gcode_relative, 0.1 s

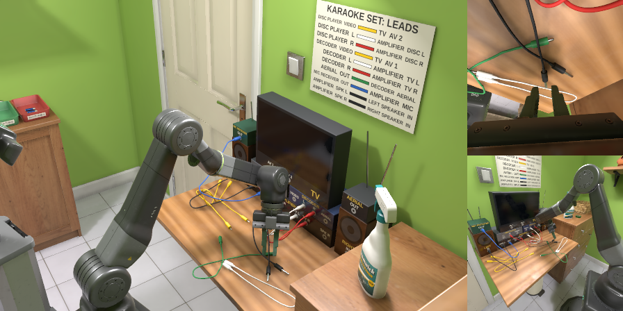R 497 -227 869, -37 -24 -90, 55 -84 0, 21. Base. Camera -393 -850 1822, 66 57 -49, 65 -76 -1

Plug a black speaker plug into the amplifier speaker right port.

G4 P0
